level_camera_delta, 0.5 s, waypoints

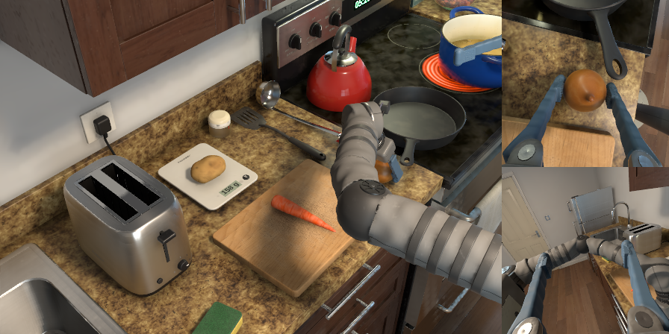R 403 543 885, -82 7 -57, -56 10 82, 124. L 287 947 1089, 33 86 39, 76 0 -65, 71. Camera 981, -3 65 76, 100 4 0

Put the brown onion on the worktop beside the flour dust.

R500500500 L500503500500500501522
